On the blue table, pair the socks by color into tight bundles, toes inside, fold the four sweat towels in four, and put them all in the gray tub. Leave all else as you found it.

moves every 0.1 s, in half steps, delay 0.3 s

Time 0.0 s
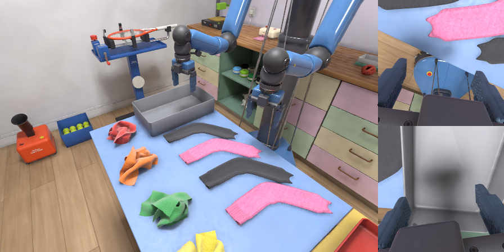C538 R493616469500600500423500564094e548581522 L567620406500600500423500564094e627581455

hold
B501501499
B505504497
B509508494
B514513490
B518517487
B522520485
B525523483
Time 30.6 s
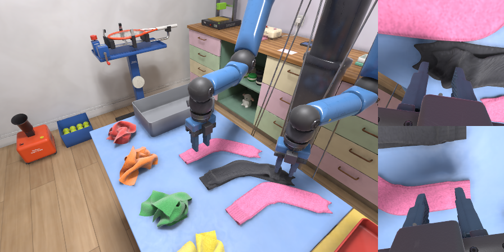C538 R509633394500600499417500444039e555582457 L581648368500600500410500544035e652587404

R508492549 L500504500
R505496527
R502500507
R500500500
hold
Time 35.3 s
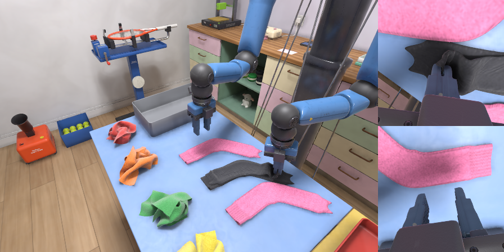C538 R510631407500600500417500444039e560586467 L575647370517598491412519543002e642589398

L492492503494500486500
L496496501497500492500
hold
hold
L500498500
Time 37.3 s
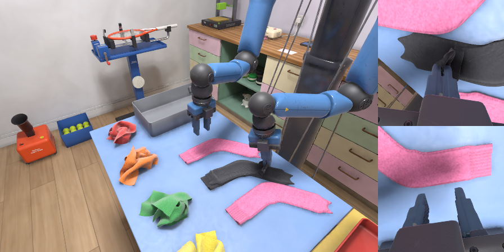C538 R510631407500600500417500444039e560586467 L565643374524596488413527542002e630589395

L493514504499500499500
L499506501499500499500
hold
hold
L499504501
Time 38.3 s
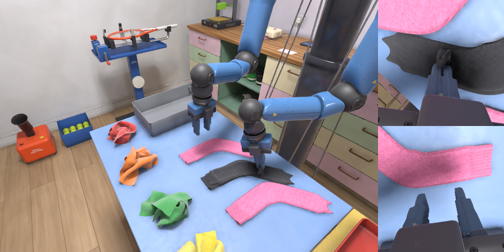C538 R510631407500600500417500444039e560586467 L563648375528595486414531541002e626589394

hold
hold
hold
hold
L500498500
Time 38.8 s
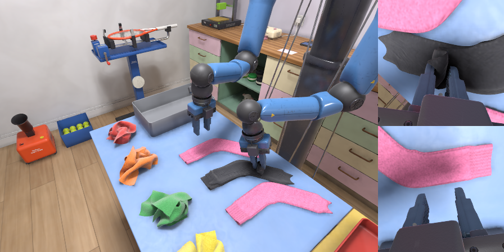C538 R510631407500600500417500444039e560586467 L562649376528595487415531542024e625589394

L500494500
L501486499500500503503
L504476499503500506500
L507468498507500513500
L511464497510500521500
L525476491512500522500
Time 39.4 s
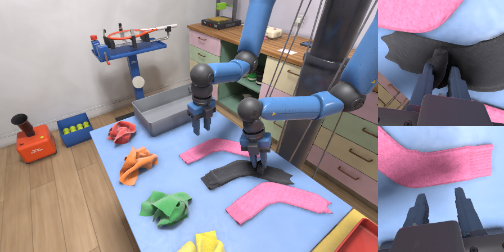C538 R510631407500600500417500444039e560586467 L562645375524596488414527542027e626589394

L541492484510500521500
L552500478509500520500
L556502476507500518500
L548502479506500511500
L536506485503500506500
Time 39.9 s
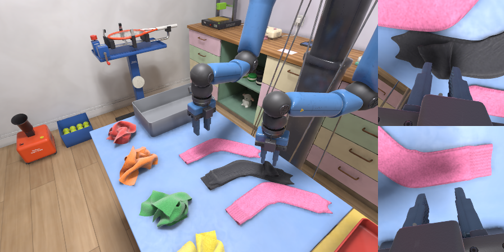C538 R510631407500600500417500444039e560586467 L571641372506600497410507544027e643589398

L527520487
L521534490
L515536493
L511532494
L507520498
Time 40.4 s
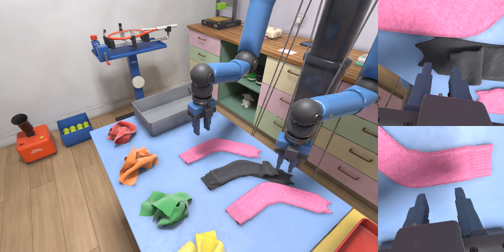C538 R510631407500600500417500444039e560586467 L581645368500600500410500544027e652587404

hold
hold
hold
L500502500
L500510500
L500512500
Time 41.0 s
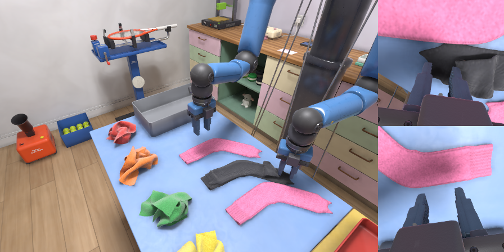C538 R510631407500600500417500444039e560586467 L582650367500600500410500544027e653587405

L500508500
L500506500
L500506500
L500504500
L500504500500500500497
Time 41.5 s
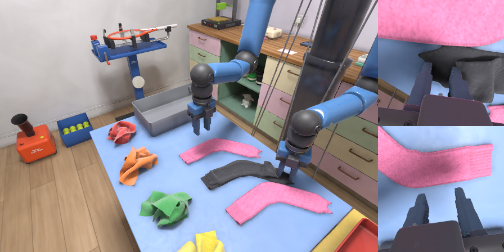C538 R510631407500600500417500444039e560586467 L582652367500600500410500544027e652587405

hold
hold
L500504500500500500496
hold
L503504500500500500503
hold
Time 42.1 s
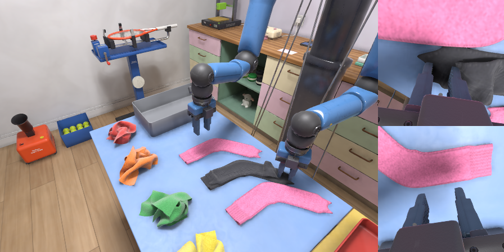C538 R510631407500600500417500444039e560586467 L582652367500600500410500544023e652587405

L501504499500500497497
L500506500
hold
L501504501500500500496
hold
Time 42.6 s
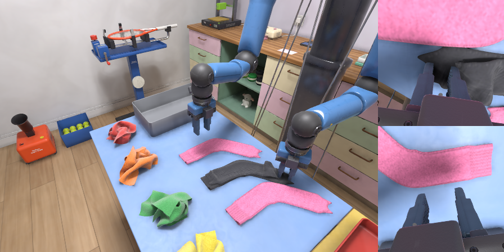C538 R510631407500600500417500444039e560586467 L582653367500600500410500544025e652587405

hold
L503504500501500499496
hold
L500504500
hold
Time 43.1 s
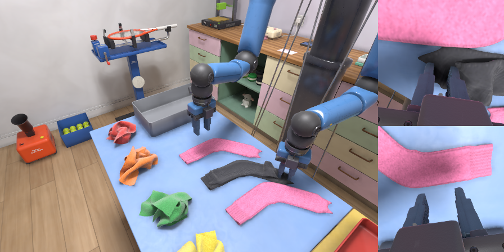C538 R510631407500600500417500444039e560586467 L582653367499600500410499544021e653587405

L501506501
hold
L501504501500500497496
hold
hold
L500506500
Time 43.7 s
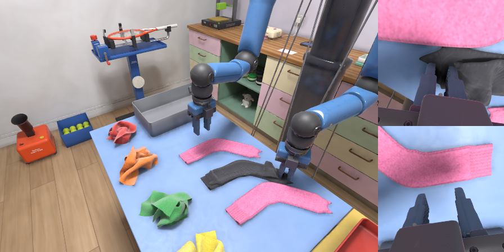C538 R510631407500600500417500444039e560586467 L582653367499600500410499544013e652587405

hold
hold
L501504501500500500496
hold
L500506500
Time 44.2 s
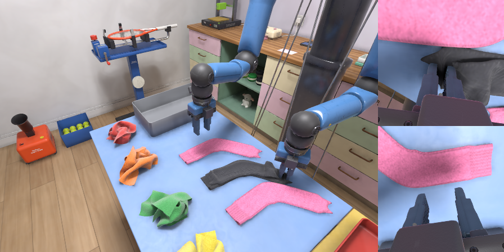C538 R511631407500600500417500444039e560586467 L582653367500600500410500544013e652587405

hold
hold
L503504500
L503504500501500499497
L501506501
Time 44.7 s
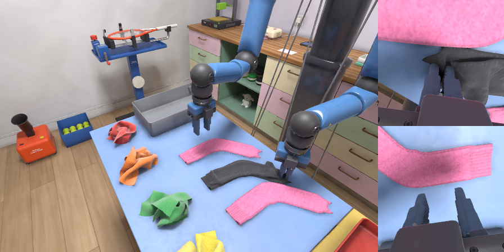C538 R510631407500600500417500444039e560586467 L581653367499600500410499544008e652587405

L501506501501500499503
hold
L501506501499500499495
hold
L500506500501500499500
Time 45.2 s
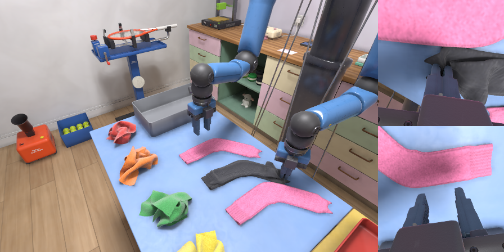C538 R510631407500600500417500444039e560586467 L582653367499600500410499544004e652587405

hold
hold
L501504501
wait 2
L500492500499500496500
L499484501497500494500
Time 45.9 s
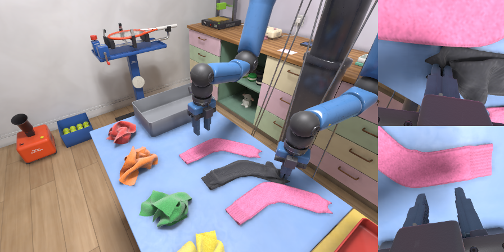C538 R510631407500600500417500444039e560586467 L581653367500600500410500544003e652587405

L496476501497500492500
L493470502496498490500
L490468502494498489500
L487470504494500486500
L480468509494500486500
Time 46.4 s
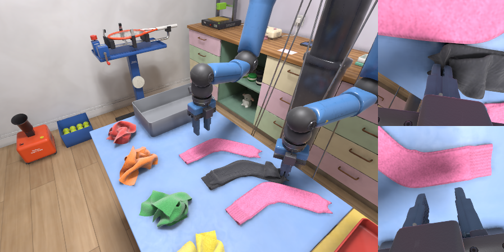C538 R510631407500600500417500444039e560586467 L581648368505600497410506544003e650588402

L475470512494500486500
L471480513494500486500
L469490515494500489500
L466496515497500492500
L465500516498500493500
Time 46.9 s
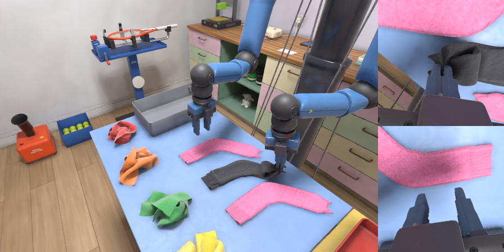C538 R510631407500600500417500444039e560586467 L574640370519598491412521543003e640589397

L466502515497500494500
L466506515497500494500
L468514513497500494500
L469520512497500494500
L475522512497500494500
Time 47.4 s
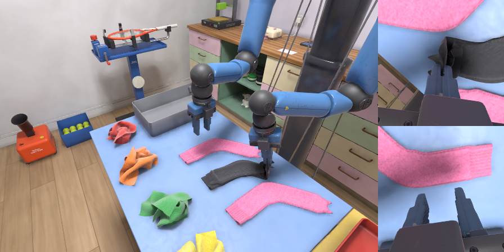C538 R510631407500600500417500444039e560586467 L564641375526596488414528542003e629589395

L483522509496500493500
L489520506496500490500
L490516504497500492500
L494510503
hold
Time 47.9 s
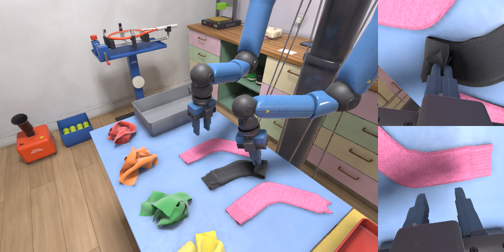C538 R510631407500600500417500444039e560586467 L559647377533593485416537541003e619588394

hold
L503498500499500499500
hold
L500500500
hold
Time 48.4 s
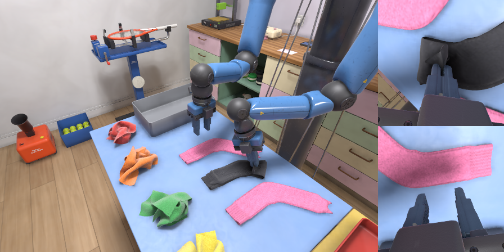C538 R510631407500600500417500444039e560586467 L558647377534593484417538540003e618587394

L499504501
L496508501500502500510
L496508501500502500504
L499506501500500500510
L499502501
L497500500499500501507
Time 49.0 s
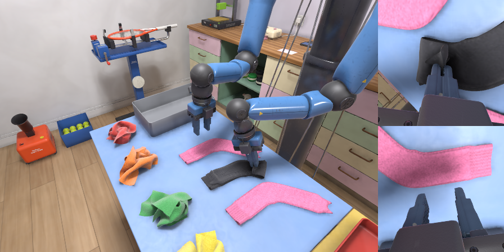C538 R510631407500600500417500444039e560586467 L558649377534593483417538541003e617587394

hold
L499498501500500500500
hold
hold
L500498500
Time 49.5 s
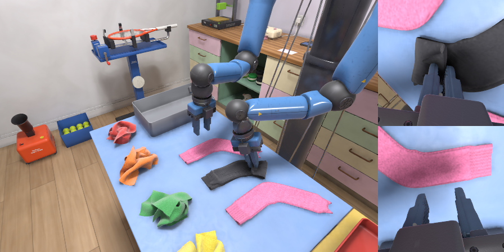C538 R510631407500600500417500444039e560586467 L557649378534593483417538541020e617587394

L500492500500500500504
L497474503503500506500
L496460504506500514503
L499464501510500521500
L503474500515500525505
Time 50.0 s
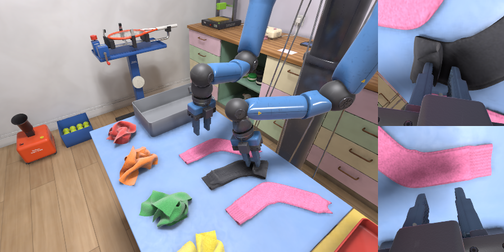C538 R510631407500600500417500444039e560586467 L556645378531594485416534541027e617587394

L508484497513498527500
L515490493512496528504
L521494490512496528500
L524496490513498527504
L521498490513498527500
